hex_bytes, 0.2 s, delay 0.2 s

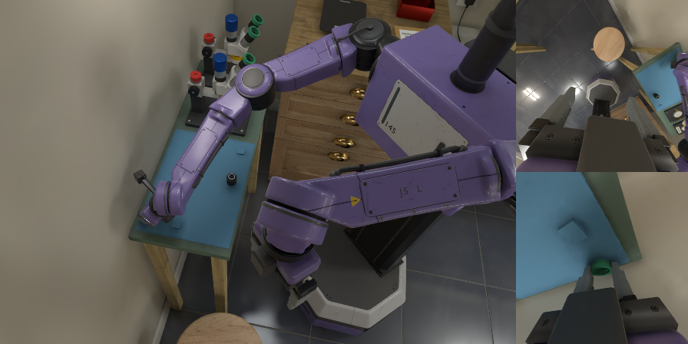R -239 987 511, -43 87 26, -52 0 -86, 36. L 69 607 216, 0 100 0, -53 0 85, 94. Camera 1012, 5 83 55, 100 -6 0

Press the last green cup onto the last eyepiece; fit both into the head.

8636A37388CE7FE978B9F800800800800800800000
